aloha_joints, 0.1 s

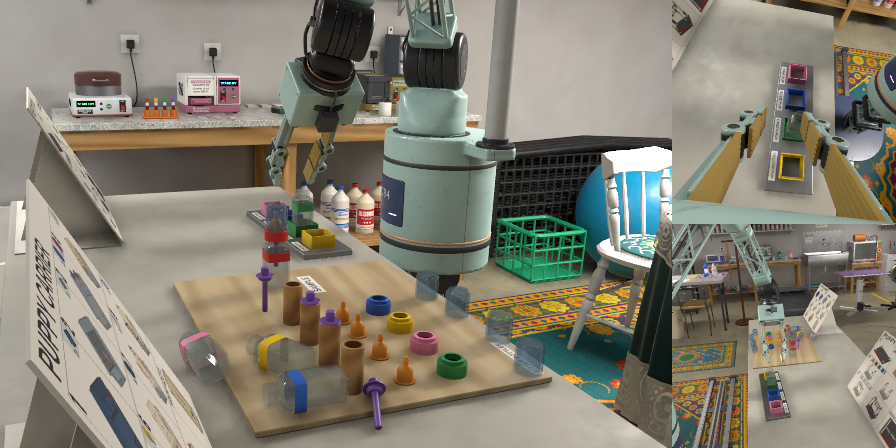R joints -48 41 111 -29 62 158, 511 323 148, 1 -62 -78, -100 -3 1, 56. Torso joints 154. Base. Camera 962 1612 418, -37 -89 -26, -92 38 3
[-0.839, 0.708, 1.944, -0.499, 1.076, 2.753, 0.32, 0.154, 0.000, 0.000, 0.000]

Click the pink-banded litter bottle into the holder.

[-0.774, 0.696, 1.871, -0.403, 1.013, 2.634, 0.32, 0.154, 0.000, 0.000, 0.000]
